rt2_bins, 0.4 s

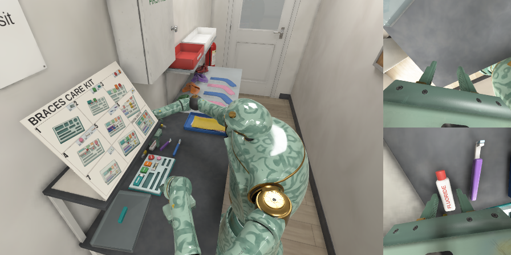R 563 -407 19, 0 0 -100, -91 41 1, 45. L 409 170 124, -2 -2 -100, -88 -47 2, 50. Base. Camera 400 583 887, -6 -80 -60, -100 7 0

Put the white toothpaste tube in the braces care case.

0 128 128 128 127 129 128 166 128 128 128 128 128 128 139 128 128 128
